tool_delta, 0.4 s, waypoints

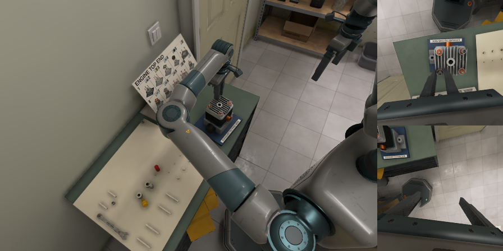R 525 661 648, 0 100 0, 79 0 62, 128. L 92 799 649, 0 100 0, -55 0 -84, 24. Base. Camera 988, -6 86 52, 100 6 0

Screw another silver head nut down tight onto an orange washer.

R500499500500500500500 L500500492500500500499 B500500500
